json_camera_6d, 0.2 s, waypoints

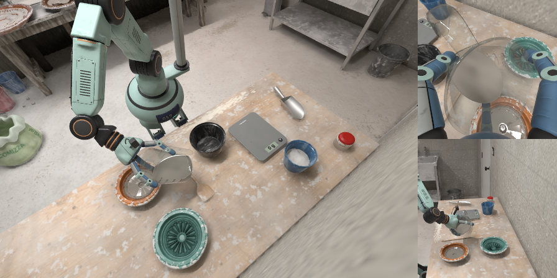R -161 97 676, 79 54 28, -57 82 1, 120, tips 0 -64 147, 61 36 146, -61 32 146. Camera 1637, -6 -54 -84
{"arm": {"position": [-0.161, 0.097, 0.676], "rotation": [0.226, 0.170, -0.959, -0.570, 0.822, 0.012], "gripper": 0.120, "thumb": [0.000, -0.064, 0.147], "index": [0.061, 0.036, 0.146], "middle": [-0.061, 0.032, 0.146]}}

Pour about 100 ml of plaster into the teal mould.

{"arm": {"position": [-0.131, 0.117, 0.655], "rotation": [0.300, 0.139, -0.944, -0.499, 0.866, -0.031], "gripper": 0.105, "thumb": [0.000, -0.027, 0.142], "index": [0.013, 0.008, 0.142], "middle": [-0.007, 0.004, 0.134]}}
